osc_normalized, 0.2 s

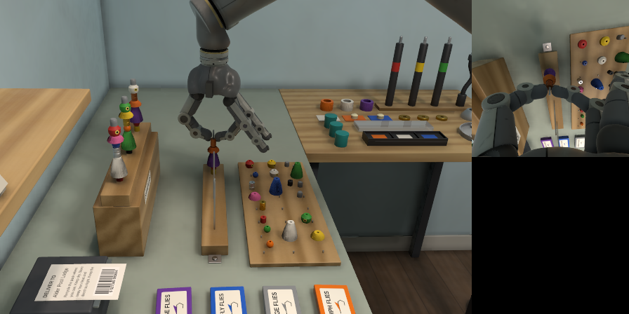R 690 -52 105, 0 0 -100, -98 -18 0, 6, tips 0 -17 158, 30 116 164, 0 12 160, -30 114 166. Camera 370 827 538, 26 -85 -45, -95 -30 2

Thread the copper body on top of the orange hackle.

[-0.003, -0.003, 0.085, 0.000, 0.000, 0.000, 0.84, 0.000, -0.020, 0.003, 0.000, 0.000, 0.000, 0.000, 0.022, 0.000, 0.000, 0.000, 0.000]
